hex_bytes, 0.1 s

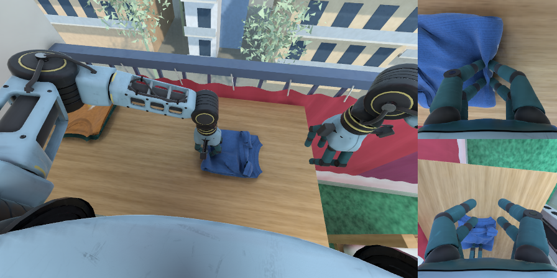R 298 415 197, 0 100 0, -5 0 -100, 35, tips 18 -26 131, 19 26 131, -19 26 131, -19 -26 131. L -1 541 270, 4 100 0, -99 4 14, 0, tips 18 6 131, 19 -10 131, -19 -8 131, -19 9 132. Base. Head 8 60. Camera 562, 0 87 50, 100 0 0

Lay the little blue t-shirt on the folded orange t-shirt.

800800800800800800AE68008008008008008008008008008008008007FF7F07D0800800800FFF800800800800800800800800800800800800800800800800800
